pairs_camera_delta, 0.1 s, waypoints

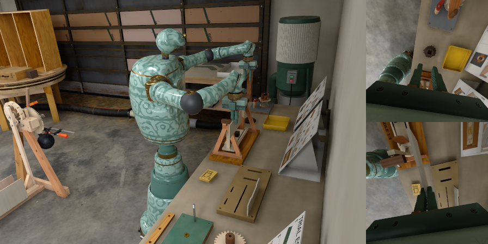R 253 -2 1419, 7 91 40, 90 12 -43, 4. L 439 -294 1973, 7 91 41, 89 13 -43, 24. Base. Camera 872, -7 -91 -41

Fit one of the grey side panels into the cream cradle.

R: position x=+3 y=-48 z=+46 rotation rx=+0.0 ry=-0.1 rz=-0.2 grip=-4 | L: position x=+0 y=+0 z=+0 rotation rx=-0.1 ry=+0.0 rz=+0.0 | base forward=+0 left=+0 turn_left=+0.0
